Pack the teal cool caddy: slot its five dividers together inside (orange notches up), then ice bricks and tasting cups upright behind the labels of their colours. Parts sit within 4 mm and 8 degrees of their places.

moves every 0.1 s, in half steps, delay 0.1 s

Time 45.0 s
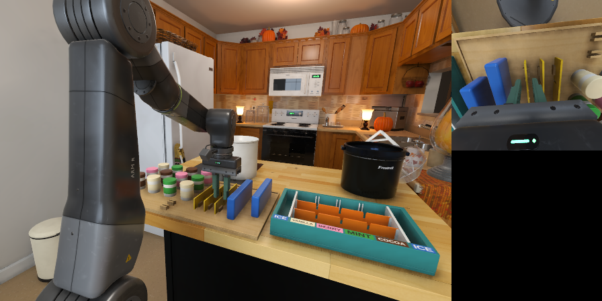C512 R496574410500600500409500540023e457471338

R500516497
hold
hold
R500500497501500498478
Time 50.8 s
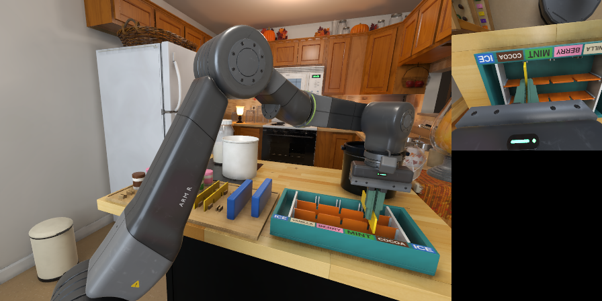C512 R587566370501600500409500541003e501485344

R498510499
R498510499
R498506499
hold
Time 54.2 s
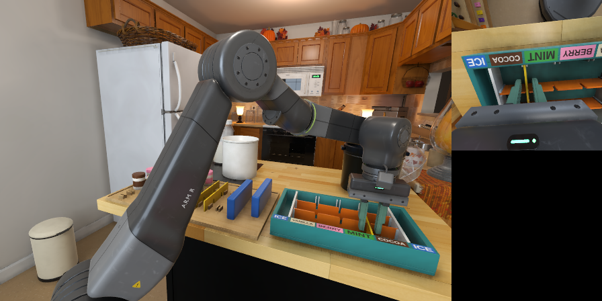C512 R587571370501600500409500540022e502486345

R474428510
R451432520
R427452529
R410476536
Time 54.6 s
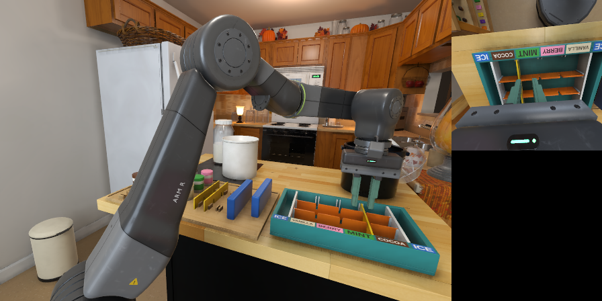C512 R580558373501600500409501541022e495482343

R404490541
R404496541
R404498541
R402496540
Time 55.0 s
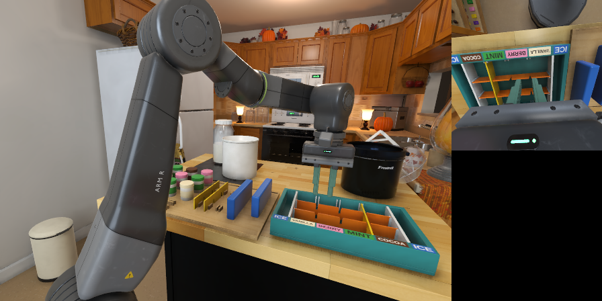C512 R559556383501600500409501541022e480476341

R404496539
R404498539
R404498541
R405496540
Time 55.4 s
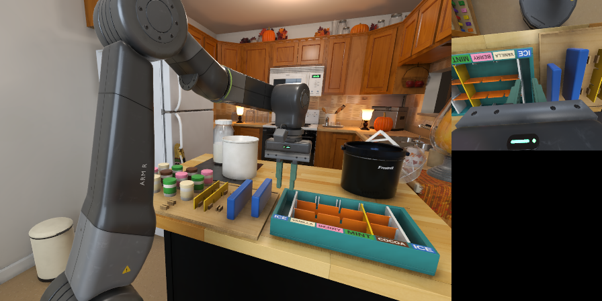C512 R538556392501600500409501541022e468472337

R405496540
R405498540
R405498540
R405498540
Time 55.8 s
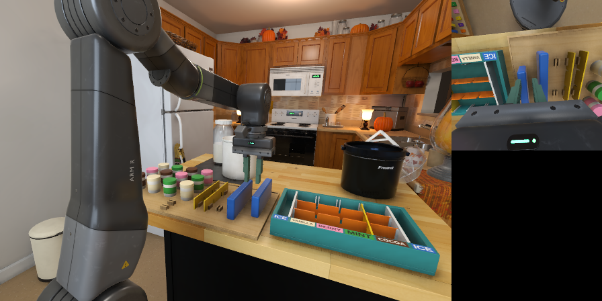C512 R514555402501600500409501541022e458470333

R405500540
R408506540
R420514534
R435520528
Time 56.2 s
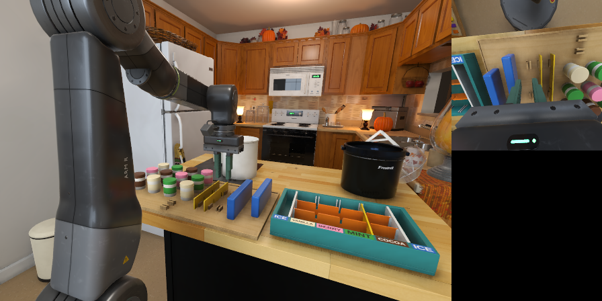C512 R494557411501600500409501541022e454470332

R461522518
R482520506
R496512499
hold
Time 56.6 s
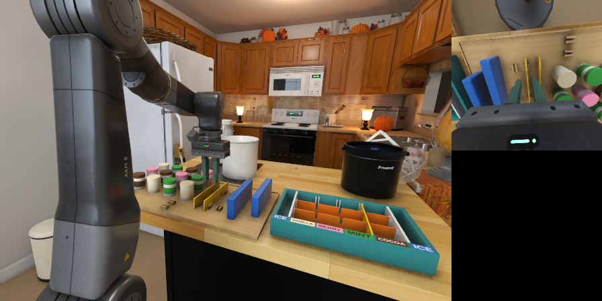C512 R488561414501600500409501540022e454470334

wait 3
R501500498
R503500500
hold
R501500498
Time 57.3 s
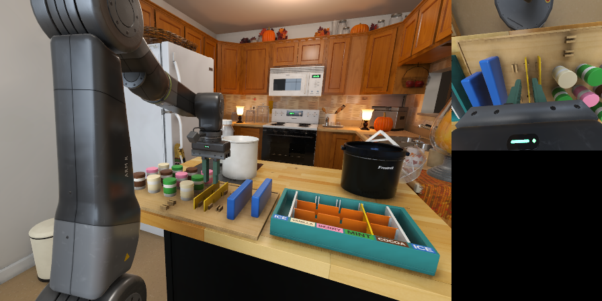C512 R488561414501600500409500540022e454470334

hold
hold
R498514499
R497532498
R498554499
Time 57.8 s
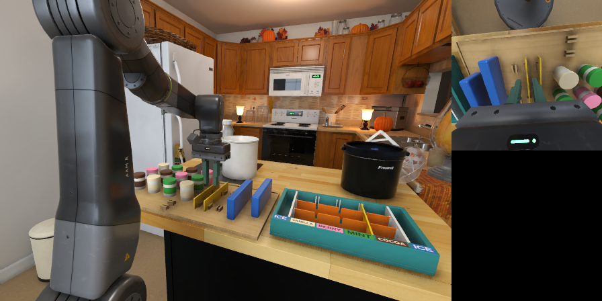C512 R488565414501600500409500540022e454471335

R498568499
R498558499
R500536500
R501516498
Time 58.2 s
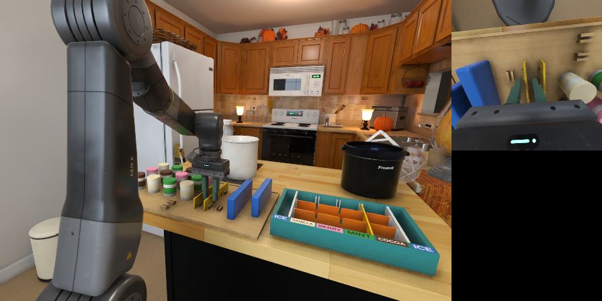C512 R488577414500600500409500540022e455472340

hold
hold
R500498497500500500478
hold
hold
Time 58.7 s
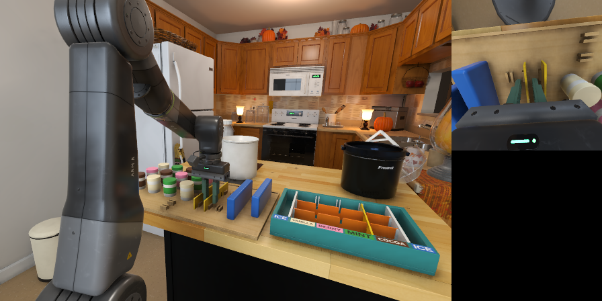C512 R488577414501600500409500540022e455472341

hold
hold
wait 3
R500488500
R500476500
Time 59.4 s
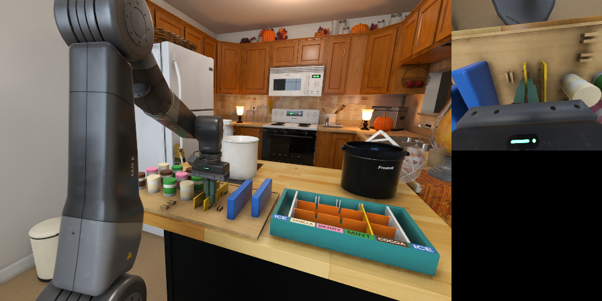C512 R488577414500600500409500540003e455472340

R500460497
R500444497
R502422497
R509410495
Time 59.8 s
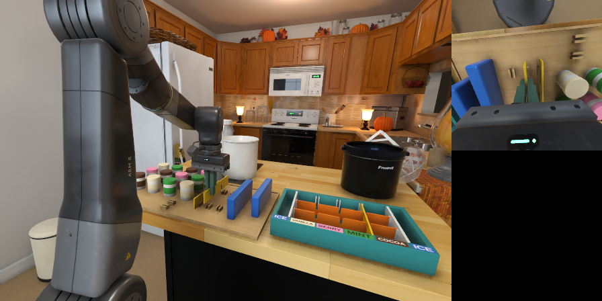C512 R488569414501600500409500540003e454471337

R540428481
R574454467
R592476460
R596490459
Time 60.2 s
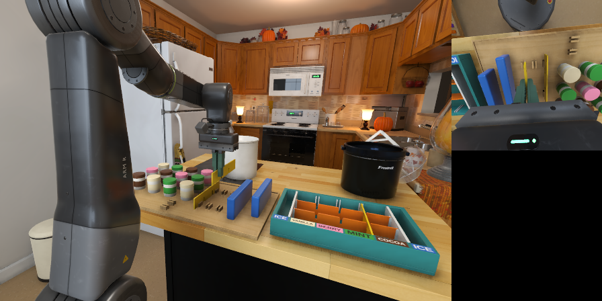C512 R499553409500600501409500540003e455470331

R595498457
R596500456
R597500457
R596500459
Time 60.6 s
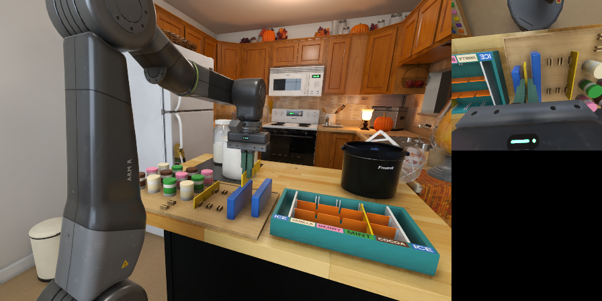C512 R521552399500600500409500540003e461471334

R596500459
R597502457
R597500457
R595500457
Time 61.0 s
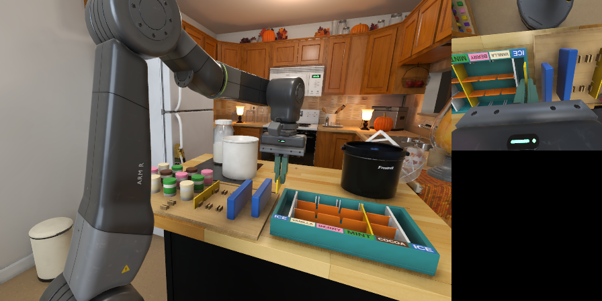C512 R542552390500600500409500540003e470473338

R595502457
R593504459
R589512461
R580522463
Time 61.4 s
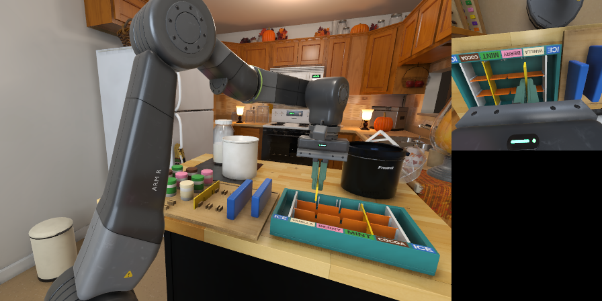C512 R564553381500600500409500540003e483477341

R553534475
R524542489
R505534497
R498522499
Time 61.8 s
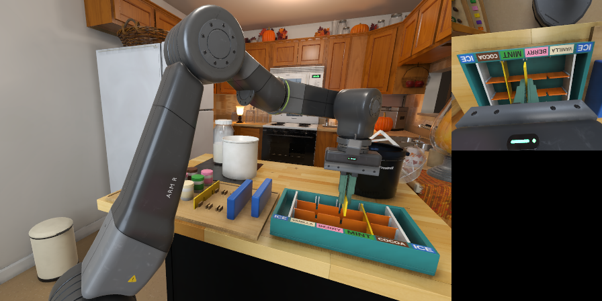C512 R574560376500600500409500540003e490480343

R498514499
R498512499
R498508499
hold
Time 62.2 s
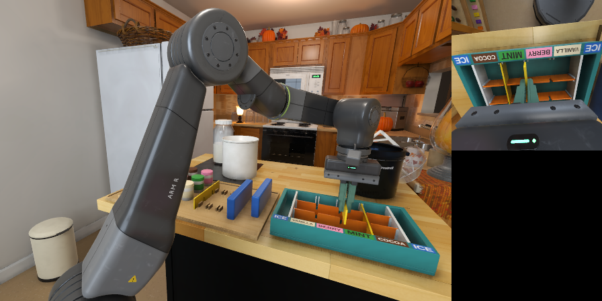C512 R574564376500600500409500540003e491480343

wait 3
R497498500
R496498499
R496498499
hold
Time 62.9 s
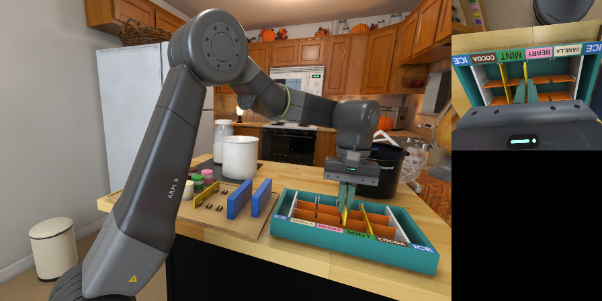C512 R574565376500600500409500540003e491480343

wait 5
R497500500
R497504500
R498506499
R498508499
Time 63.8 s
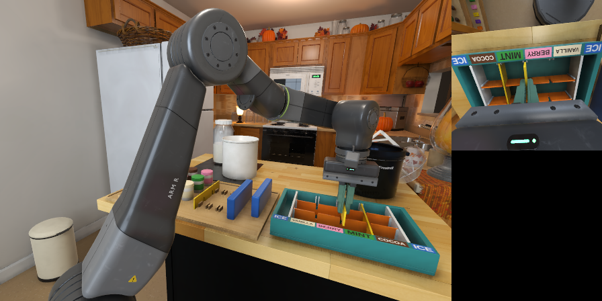C512 R573566377500600500409500540003e491480344

R498510499
R498510499
R498510499
R498506499
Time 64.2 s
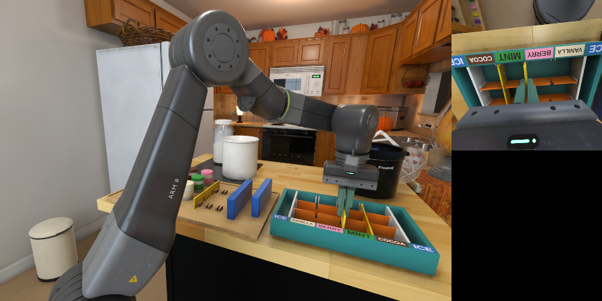C512 R574568376500600500409500540003e491481344

hold
hold
R497500500
R497504500
R498508499
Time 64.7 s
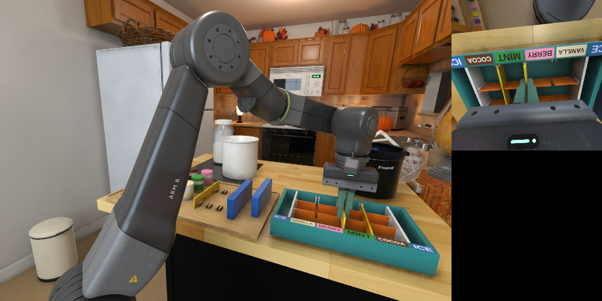C512 R573569376500600500409500540003e491481344

R498510499
R498510499
R498508499
R498508499
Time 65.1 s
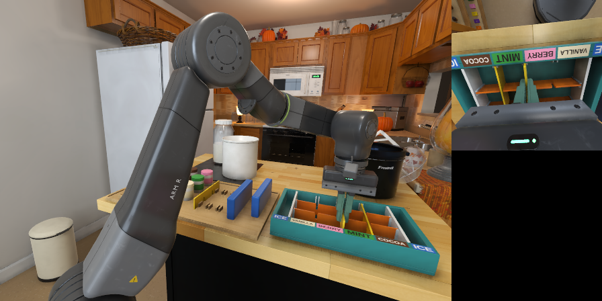C512 R573572376500600500409500540003e492481345

R498510499
R498510499
R498510499
R497510500
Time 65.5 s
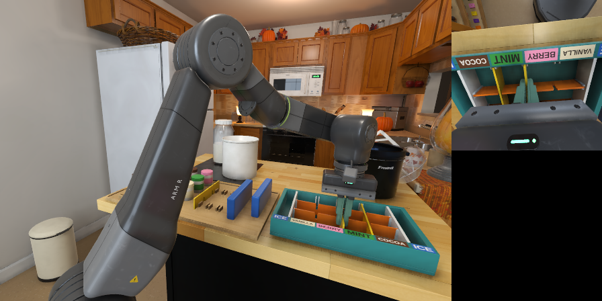C512 R573574376500600500409500540003e493482345

R499510502
R500508500
R498504499
hold
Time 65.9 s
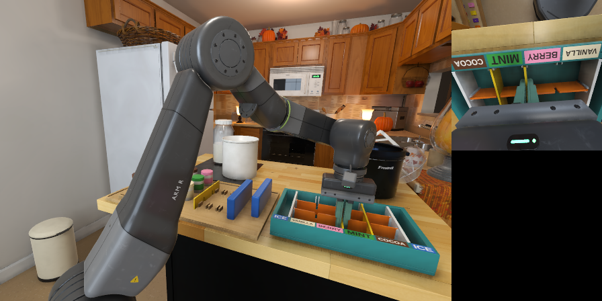C512 R574576377500600500409500540003e493482345

hold
hold
R498500499500500500519
hold
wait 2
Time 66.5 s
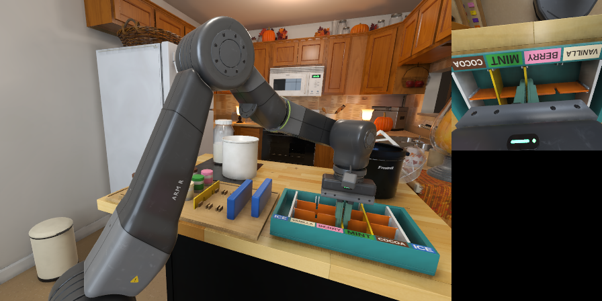C512 R573576377500600500409500540007e493482345

R498498499
hold
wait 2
R498488499
R498472499
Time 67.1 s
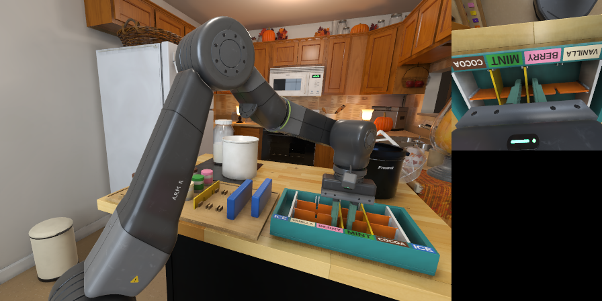C512 R573576376500600500409500540022e493482345

R498448499
R493428502
R470426512
R441436523
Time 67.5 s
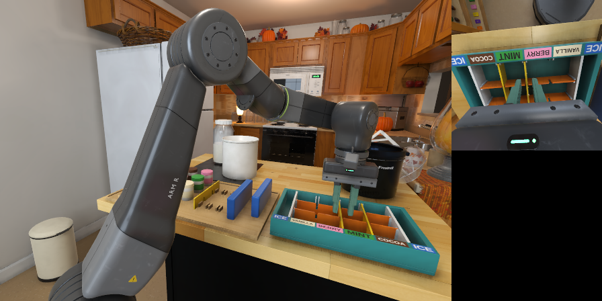C512 R572564377500600500409500541022e490480344

R417458534
R405480540
R401492542
R400496543
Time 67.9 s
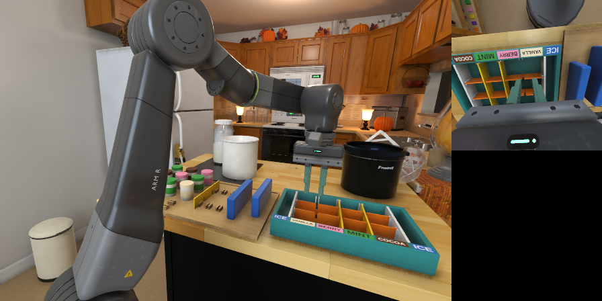C512 R554556385501600500409501540022e478475340

R398496542
R399496541
R401496542
R401498542
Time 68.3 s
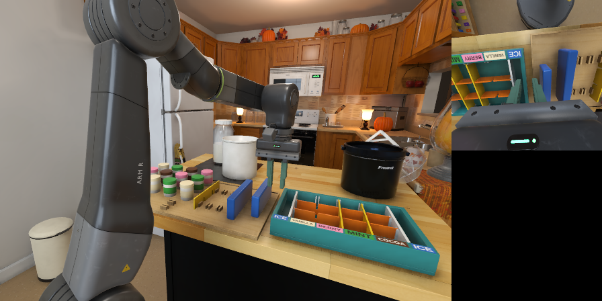C512 R529555396501600500409501541022e463471336

R401498542
R401498542
R401498542
R401498542
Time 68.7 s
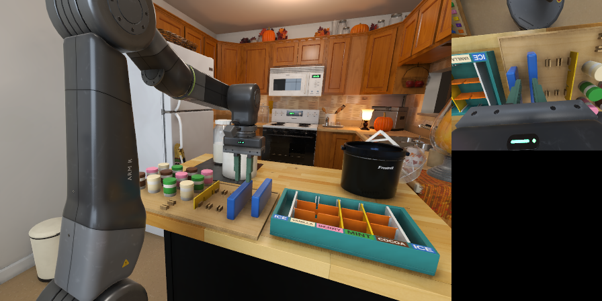C512 R507555406501600500409501541022e456470332

R401500542
R404504541
R415512537
R431520530
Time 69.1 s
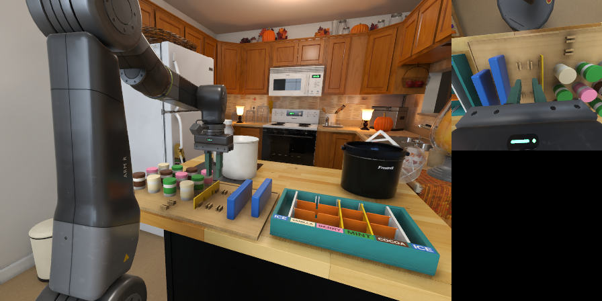C512 R488556414501600500409501541022e454470332

R457524519
R481522508
R494512501
hold
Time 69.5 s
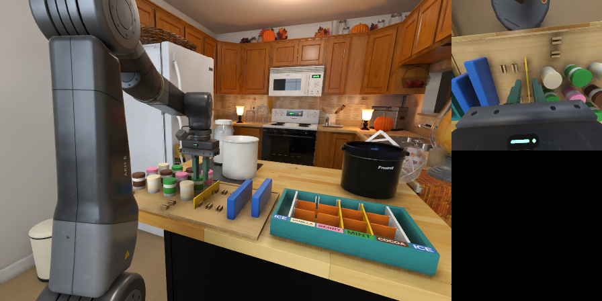C512 R480561417501600500409501541022e452470335

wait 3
R501500498
R504500498
hold
hold
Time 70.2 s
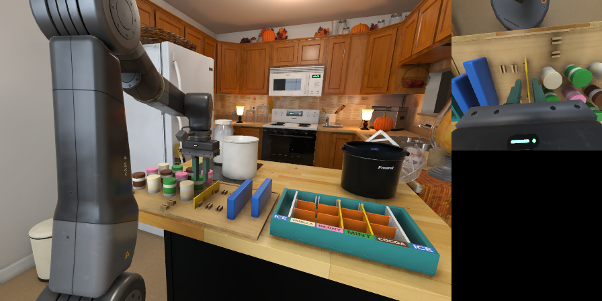C512 R480561417500600500409500540022e452470335

hold
R498514499
R498532499
R498554499
R501568498
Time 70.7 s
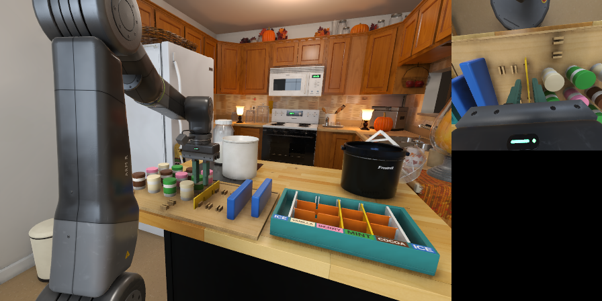C512 R480566417500600500409500540022e453471338

R501558498
R501536498
R500516497
hold
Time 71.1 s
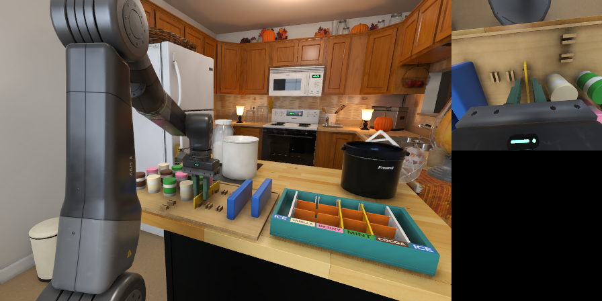C512 R480577417500600500409500540022e453472342

hold
R501498498500498500478
hold
hold
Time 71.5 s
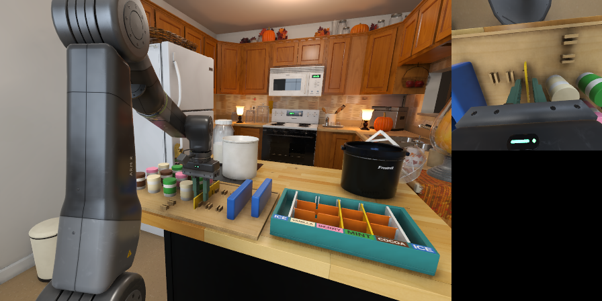C512 R480577417500600500408500540022e453472342

hold
hold
hold
hold
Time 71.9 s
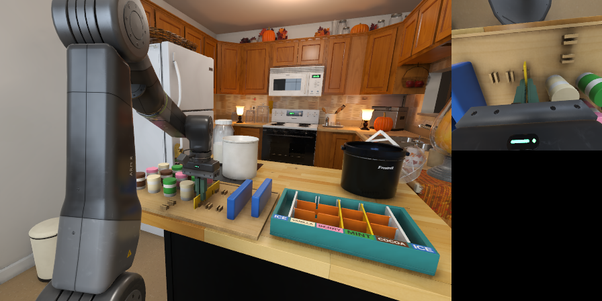C512 R480577417500600500408500540003e453472342

hold
R501488498
R501476498
R500456497
R500438497
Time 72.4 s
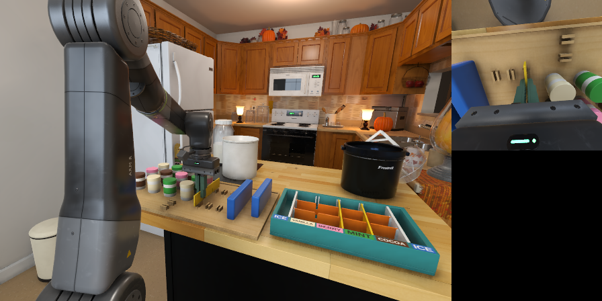C512 R480574417500600500408500540003e453472341

R504418495
R515410491
R547430479
R581460465
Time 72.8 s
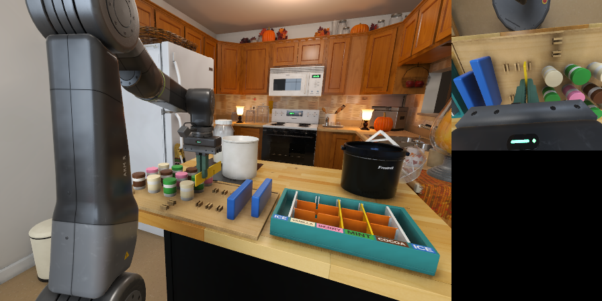C512 R485555415500600500408500540003e453470332

R597482457
R599492455
R599498455
R601500455
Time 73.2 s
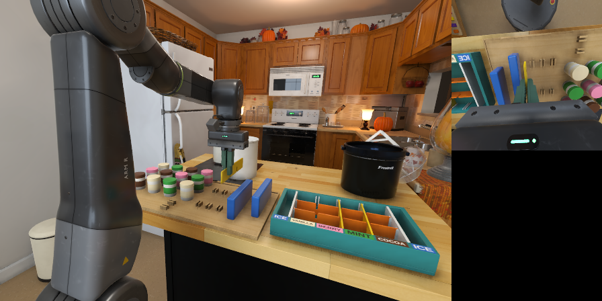C512 R506552406500600500408500540003e456470332

R603500456
R600502457
R600502457
R601500455
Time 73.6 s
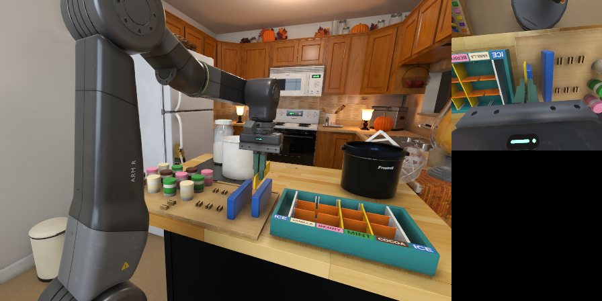C512 R526552397500600500408500540003e461471334

R601502455
R599504455
R595512457
R589520461
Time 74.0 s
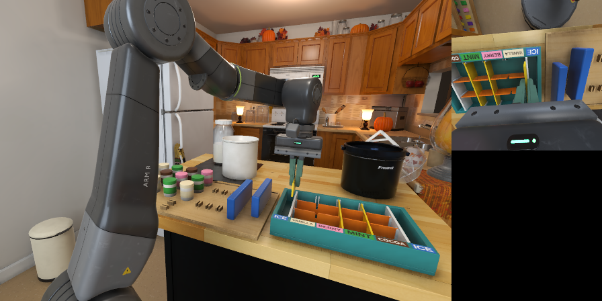C512 R548553387500600500408500540003e471473338

R562534473
R531544486
R508536496
R498524499
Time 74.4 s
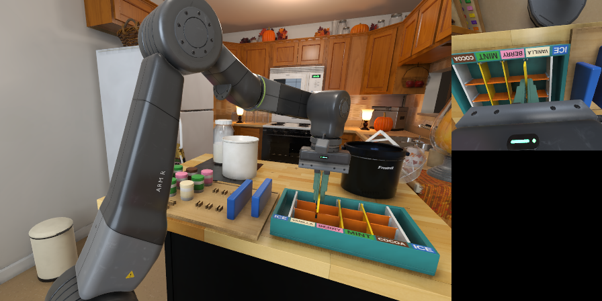C512 R560562383500600500408500540003e481476342

R497518498
R498514499
hold
hold
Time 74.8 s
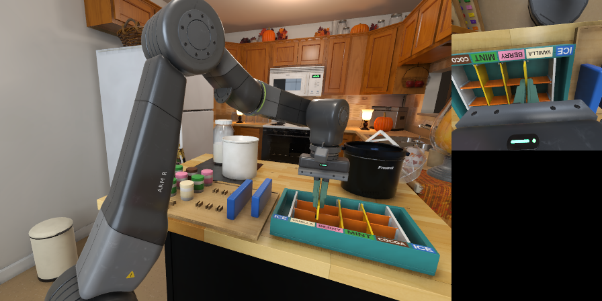C512 R560565383500600500408500540003e482477343

hold
hold
hold
R496500499
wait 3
